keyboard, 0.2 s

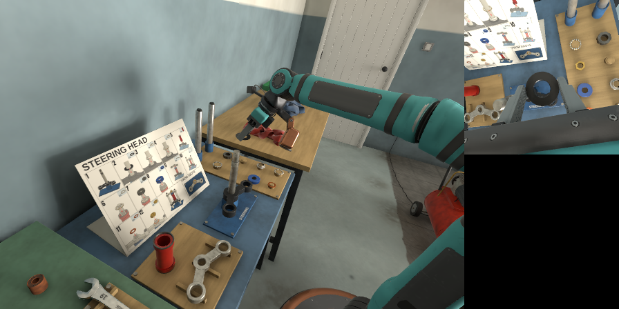R 82 373 751, -47 87 11, 40 10 91, 52. Camera 642, 6 52 85, 99 -11 0

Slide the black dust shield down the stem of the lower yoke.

> a9 r5 s41 q2 x10
